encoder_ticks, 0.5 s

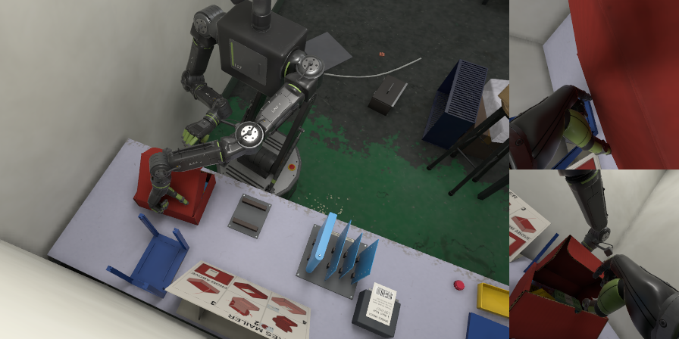R joints 14 16 -61 123 -62 -71 65, 447 -19 145, 82 0 -58, 58 1 82, 30, tips 15 16 124, 15 79 125, 7 44 74, -10 41 66, -21 39 60. L joints 82 -2 -82 38 62 -76 -16, 639 51 101, -5 56 -83, -62 64 46, 67, tips 15 9 123, 15 -103 125, 7 -43 74, -10 -40 66, -22 -39 60. Torso joints 413. Base. Camera 844 546 1280, -38 -26 -89, -58 81 1
2205,2233,1349,3445,1346,1244,2788,30,15,16,124,15,79,125,7,44,74,-10,41,66,-21,39,60,2977,2026,1119,2480,2759,1186,1871,67,15,9,123,15,-103,125,7,-43,74,-10,-40,66,-22,-39,60,413,0,0,2048

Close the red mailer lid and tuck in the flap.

2165,2275,1338,3536,1418,1212,2732,40,15,10,124,14,85,125,7,44,74,-10,41,66,-21,39,60,2968,2042,1118,2516,2745,1187,1937,63,24,6,123,15,-103,125,7,-43,74,-10,-40,66,-22,-39,60,414,0,0,2048
